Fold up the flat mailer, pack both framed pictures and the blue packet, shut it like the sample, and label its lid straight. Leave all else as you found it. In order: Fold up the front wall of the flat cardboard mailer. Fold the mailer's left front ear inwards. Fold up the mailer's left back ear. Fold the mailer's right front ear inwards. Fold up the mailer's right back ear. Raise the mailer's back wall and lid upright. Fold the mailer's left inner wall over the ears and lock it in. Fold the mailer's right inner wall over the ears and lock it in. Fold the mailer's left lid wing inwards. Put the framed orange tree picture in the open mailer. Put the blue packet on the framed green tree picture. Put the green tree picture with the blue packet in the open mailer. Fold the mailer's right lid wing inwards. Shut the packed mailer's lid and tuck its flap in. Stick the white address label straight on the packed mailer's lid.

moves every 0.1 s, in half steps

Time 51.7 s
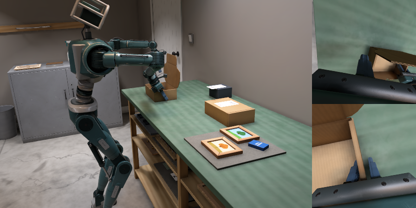C518 R509636702550587502527487404024e497557633 L504604785520595475526470408000e416548804

L585504522485502507500
L576504503493500504500
L554506464
L520504446500500497500e508494491
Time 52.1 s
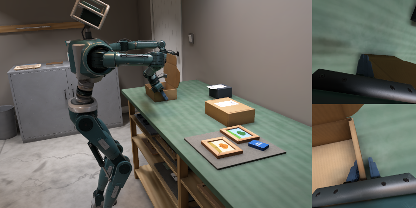C518 R509636702550587502527487404024e497557633 L517604781518594470525466410000e432551793

L472502458498498491500e449490539
L438500474497496484500e407494567
R504526499 L425498477498496476500e386496569
L432494464498496470500
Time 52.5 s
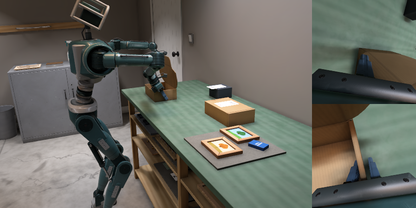C518 R509636702550587502527487404025e497558634 L504604775533590470523461411000e416549804

L446496441497496471500
L472498421495498478500
L500500411493500485500
L527500418492502488500
